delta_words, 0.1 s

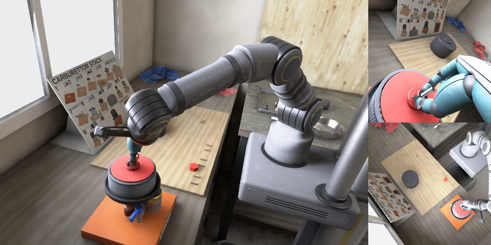R -86 399 511, -14 99 0, -5 0 100, 5, tips 12 27 104, 13 52 105, 5 37 57. Base. Camera 1430, 4 49 87, 100 -9 0

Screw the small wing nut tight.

R up 13 ccw 7 close 2t501501500i500498499m500500501 B500500500
